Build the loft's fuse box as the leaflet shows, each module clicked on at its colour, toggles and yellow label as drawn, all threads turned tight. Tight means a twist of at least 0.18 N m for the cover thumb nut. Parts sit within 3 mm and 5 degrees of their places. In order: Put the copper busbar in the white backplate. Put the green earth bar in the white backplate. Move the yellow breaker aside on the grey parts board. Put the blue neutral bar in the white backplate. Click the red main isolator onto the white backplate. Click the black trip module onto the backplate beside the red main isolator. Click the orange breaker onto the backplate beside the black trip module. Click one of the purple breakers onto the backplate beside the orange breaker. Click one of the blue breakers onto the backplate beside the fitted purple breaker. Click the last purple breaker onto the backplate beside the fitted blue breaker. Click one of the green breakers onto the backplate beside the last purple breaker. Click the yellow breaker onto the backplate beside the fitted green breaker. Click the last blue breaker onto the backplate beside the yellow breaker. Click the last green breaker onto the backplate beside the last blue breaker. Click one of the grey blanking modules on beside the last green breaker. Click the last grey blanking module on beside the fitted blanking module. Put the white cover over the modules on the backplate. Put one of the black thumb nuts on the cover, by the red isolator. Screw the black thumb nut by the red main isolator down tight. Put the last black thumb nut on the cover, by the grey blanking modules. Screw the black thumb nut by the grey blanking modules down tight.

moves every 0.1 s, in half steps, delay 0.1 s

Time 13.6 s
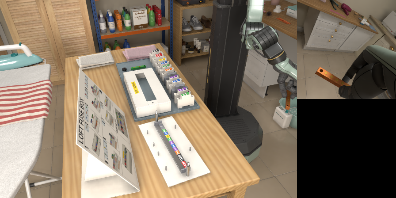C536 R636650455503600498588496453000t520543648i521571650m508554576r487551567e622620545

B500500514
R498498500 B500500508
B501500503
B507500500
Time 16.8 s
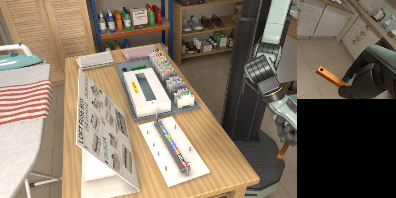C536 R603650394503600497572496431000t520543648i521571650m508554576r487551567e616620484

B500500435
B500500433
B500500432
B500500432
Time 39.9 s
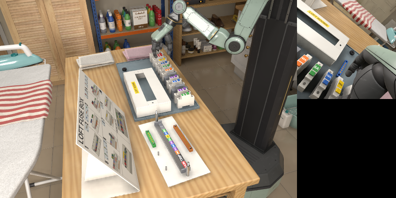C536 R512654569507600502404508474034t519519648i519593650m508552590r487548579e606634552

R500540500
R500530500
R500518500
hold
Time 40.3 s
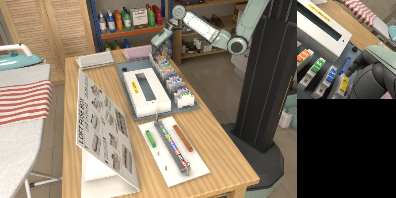C536 R512661569508600502404508475034t519519648i519593650m508552590r487548579e609635551

hold
Rt500503500i500498500
Rt500506500i500494500
Rt500510500i500491500
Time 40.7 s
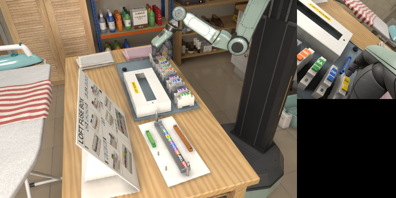C536 R512662569507600502404508475033t520520648i519592650m508552590r487548579e609635550

Rt500505500
Rt500507499i501492499m500500499r500500499
Rt501520496i503480495m500500496r500500497
Rt503532490i505468489r500500496
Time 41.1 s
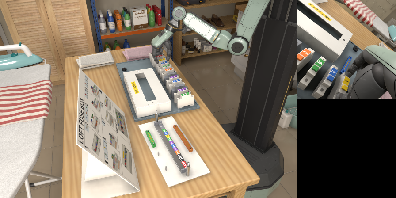C536 R512662569507600502404508475024t520526648i520586650m508552589r487548579e609635550

Rt503534489i505467488m500500496
Rt504536488i506465488m500500496r500500497
Rm500500496r500500497
Rm500500496r500500497
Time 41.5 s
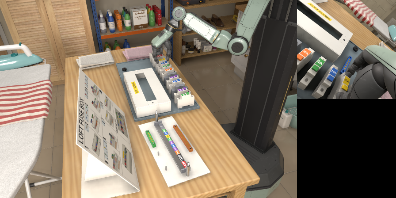C536 R512662569507600502404508475021t520528648i520585650m508552583r487548575e609635550

Rm500500496r500501497
Rm500500496r500501497
R500494500
R500470500m500501497r500501497
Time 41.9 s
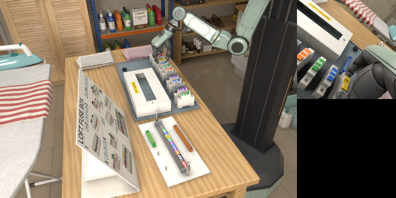C536 R512662569507600502404508475021t520528648i520585650m508552578r487549571e609635550

R500438498
R498412494500502498500
R495400484500506498500t503534489m500501499r500502499
R488412456500516498500
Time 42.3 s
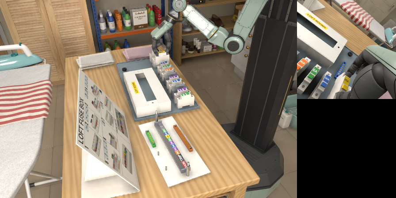C536 R511647568508600502403508476022t520528648i520585650m508553576r487550568e604634552

R479432427500528500500
R474456407500534500500
R471474399500536500500i506466489
R471488399500538500500
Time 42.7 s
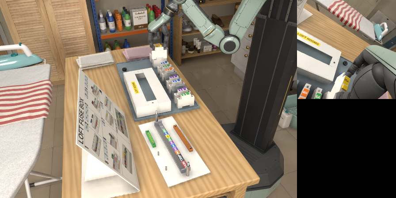C536 R507635552508600500400508497022t520528648i520585650m508554575r487552568e596632548

R472496401500538500500
R472502401498538500500
R472508401498538500500
R472522401500536500500t504534489i504465488
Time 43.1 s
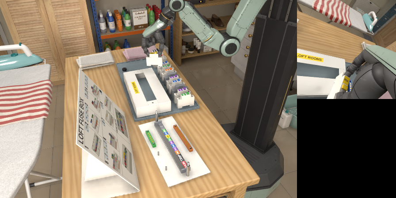C536 R500634530508600498404508527022t519529648i521585650m508554575r487552568e591630538

R474538407500534502500
R481566431500526502500
R488586454500516500500
R495590480498508500500i506466489
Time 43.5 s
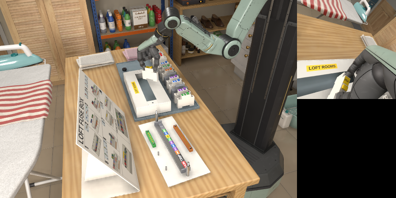C536 R495646512508600497413508548022t519528648i520585650m508554575r487552568e589628528

R500582496t504533489
R508584502
R506596502t505534490i505465488
R486512493500500498500
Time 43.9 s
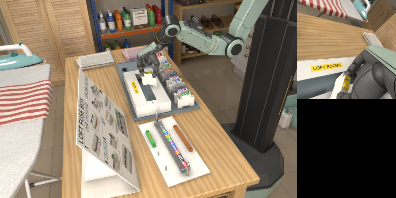C536 R494650511505600493414508550022t518529647i521586650m508554575r487552568e590628528

R486512493
hold
R510512506
hold
